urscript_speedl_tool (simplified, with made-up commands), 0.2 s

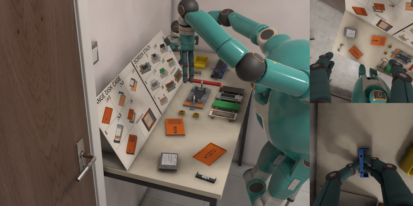R 122 993 2090, -1 100 -1, 100 1 1, 5, tips 0 -11 145, 12 11 146, -12 11 147. L 113 638 1294, 0 100 0, -7 0 100, 126, tips 0 75 145, 12 -74 147, -12 -74 147. Base. Camera 1010, 0 52 86, 100 0 0

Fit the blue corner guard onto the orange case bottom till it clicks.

right: speedl(in_tool([0.000, -0.001, -0.005, 0.00, 0.00, 0.00]), a=5)
right: rq_move(255)
right: set_thumb([0.000, 0.000, 0.000])
right: set_index([0.000, -0.005, -0.003])
right: set_middle([0.000, 0.000, 0.000])
left: speedl(in_tool([0.000, 0.000, 0.000, 0.00, 0.00, 0.00]), a=5)
left: rq_move(0)
left: set_thumb([0.000, 0.000, 0.000])
left: set_index([0.000, 0.000, 0.000])
left: set_middle([0.000, 0.000, 0.000])
set_base([0.000, 0.000, 0.00])
